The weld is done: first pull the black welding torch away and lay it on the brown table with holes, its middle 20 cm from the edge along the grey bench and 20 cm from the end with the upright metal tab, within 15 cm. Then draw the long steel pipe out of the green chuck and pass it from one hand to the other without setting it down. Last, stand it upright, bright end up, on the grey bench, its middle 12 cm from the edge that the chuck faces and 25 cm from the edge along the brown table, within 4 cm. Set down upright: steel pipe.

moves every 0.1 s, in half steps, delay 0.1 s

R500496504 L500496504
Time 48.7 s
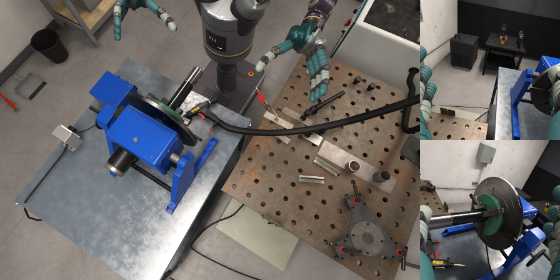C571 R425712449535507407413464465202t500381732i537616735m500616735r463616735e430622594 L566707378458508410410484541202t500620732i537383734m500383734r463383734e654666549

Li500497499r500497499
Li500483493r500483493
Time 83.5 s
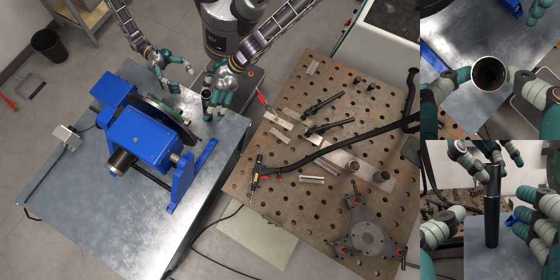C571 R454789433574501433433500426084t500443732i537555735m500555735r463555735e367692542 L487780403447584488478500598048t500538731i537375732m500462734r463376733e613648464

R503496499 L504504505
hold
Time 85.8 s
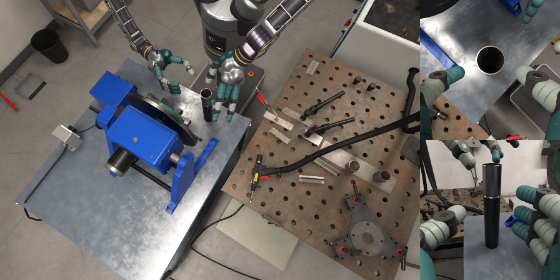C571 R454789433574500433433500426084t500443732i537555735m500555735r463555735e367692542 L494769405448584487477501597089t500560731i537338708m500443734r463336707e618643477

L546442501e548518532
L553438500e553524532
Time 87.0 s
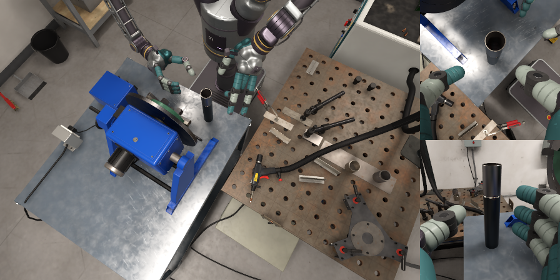C571 R455789433574501433433500426084t500443732i537555735m500555735r463555735e367692541 L509751405447584488478500598090t500560731i537336706m500443734r463336707e631646490

hold
hold
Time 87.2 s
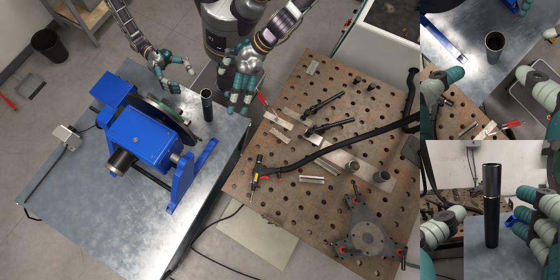C571 R455789433574501433433500426084t500443732i537555735m500555735r463555735e367692542 L509751405447584488478500598090t500560731i537336706m500443734r463336707e631646490

hold
hold
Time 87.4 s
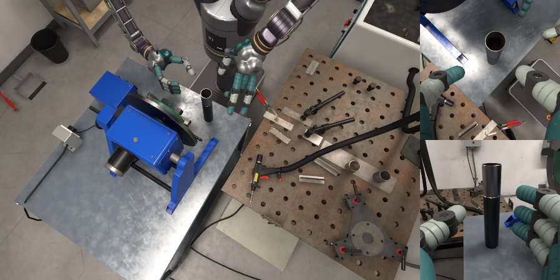C571 R455789433574501433433500426084t500443732i537555735m500555735r463555735e367692542 L508751404447584488478500598090t500560731i537336706m500443734r463336707e631646490

hold
hold
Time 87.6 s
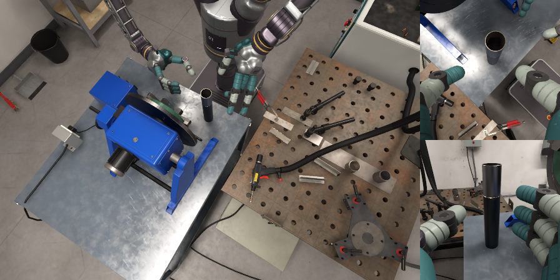C571 R455789433574501433433500426084t500443732i537555735m500555735r463555735e367692542 L509751405447584488478500598090t500560731i537336706m500443734r463336707e631646490

hold
hold
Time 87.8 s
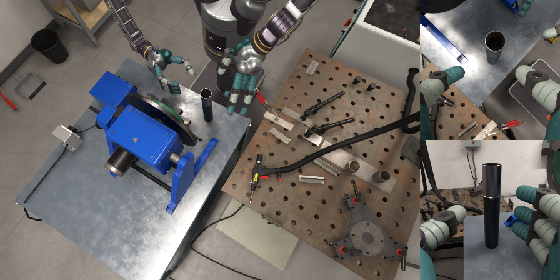C571 R455789433574501433433500426084t500443732i537555735m500555735r463555735e367692542 L509751405447584488478500598090t500560731i537336706m500443734r463336707e631646490

hold
hold
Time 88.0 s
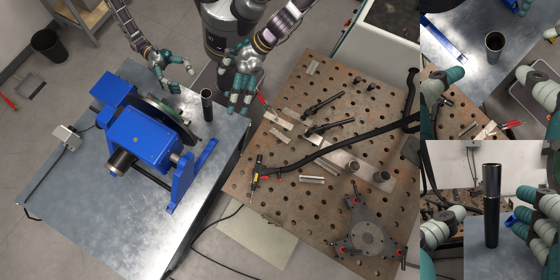C571 R455789433574501433433500426084t500443732i537555735m500555735r463555735e367692542 L508751405447584488478500598090t500560731i537336706m500443734r463336707e631646490

done
